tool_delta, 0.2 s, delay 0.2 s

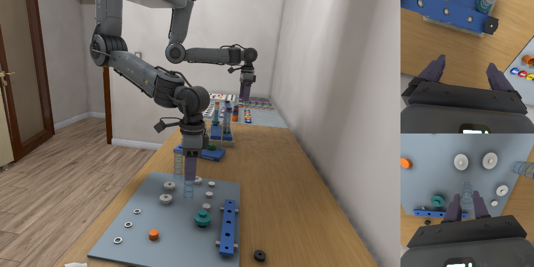R -9 327 630, 1 100 0, -11 0 99, 29. L 243 206 1286, 0 100 0, -2 0 100, 94. Base. Camera 428, 2 31 95, 100 -6 0

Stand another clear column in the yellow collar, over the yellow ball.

R499504468500500500495 L500500500 B500500500
